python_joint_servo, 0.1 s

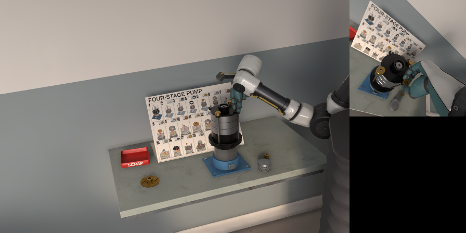R joints 19 8 104 -26 -104 53, 457 -364 282, 0 0 -100, 42 -91 0, 13, tips 16 33 124, 24 60 125, 5 60 124, -10 40 62, -21 39 56. Torso joints 446. Base. Camera 259 943 880, 30 -85 -43, -95 -29 -9
arm.servo_j([0.333, 0.145, 1.814, -0.445, -1.813, 0.922])
arm.gripper.move(0.013)
arm.move_thumb(0.016, 0.033, 0.124)
arm.move_index(0.024, 0.060, 0.125)
arm.move_middle(0.005, 0.060, 0.124)
arm.move_ring(-0.010, 0.040, 0.062)
arm.move_little(-0.021, 0.039, 0.056)
torso.move(0.446)
base.move(0.000, 0.000, 0.000)

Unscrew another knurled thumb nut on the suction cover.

arm.servo_j([0.215, 0.313, 1.977, -0.079, -1.669, 0.636])
arm.gripper.move(0.000)
arm.move_thumb(0.016, 0.050, 0.118)
arm.move_index(0.022, 0.051, 0.122)
arm.move_middle(0.005, 0.054, 0.122)
arm.move_ring(-0.010, 0.040, 0.060)
arm.move_little(-0.020, 0.040, 0.055)
